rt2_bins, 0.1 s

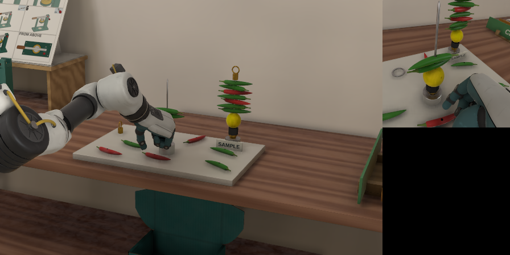R 479 -427 875, 36 31 -88, 66 -75 0, 16, tips 15 25 124, 15 69 126, 6 43 74, -10 40 66, -21 39 60. Base. Camera -836 -1057 1380, 88 36 -30, 38 -92 2

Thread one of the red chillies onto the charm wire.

0 128 128 127 128 128 128 211 128 128 128 128 128 128 128 128 128 128 128 128 128 128 128 128 128 128
